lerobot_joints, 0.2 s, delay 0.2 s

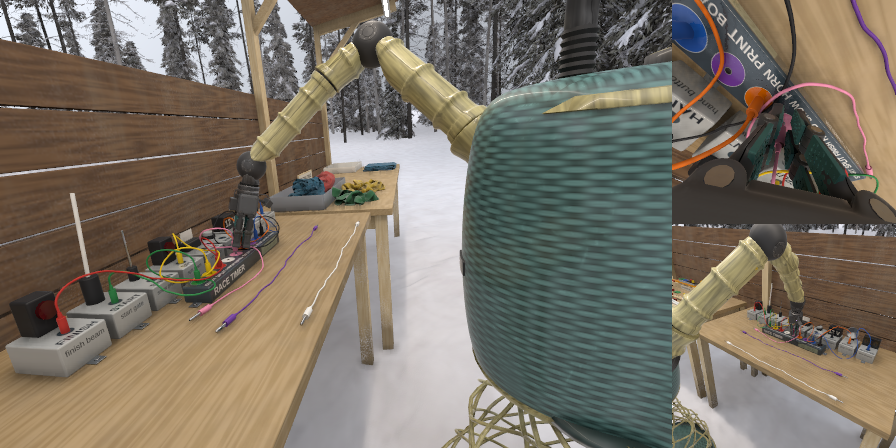R joints 141 23 13 100 -25 -33 -25, 814 -259 79, 22 18 -96, -62 78 0, 13. Torso joints 494. Base. Camera 251 591 368, 28 -92 -26, -96 -26 -9
{"j1.pos": 141.1, "j2.pos": 22.7, "j3.pos": 12.6, "j4.pos": 99.8, "j5.pos": -25.2, "j6.pos": -33.1, "j7.pos": -25.3, "grip.pos": 11, "t1.pos": 494.3, "forward.pos": 0.0, "left.pos": 0.0, "turn_left.pos": 0.0}

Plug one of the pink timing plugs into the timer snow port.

{"j1.pos": 137.6, "j2.pos": 18.2, "j3.pos": 11.7, "j4.pos": 95.4, "j5.pos": -24.5, "j6.pos": -40.4, "j7.pos": -24.6, "grip.pos": 6, "t1.pos": 493.1, "forward.pos": 0.0, "left.pos": 0.0, "turn_left.pos": 0.0}
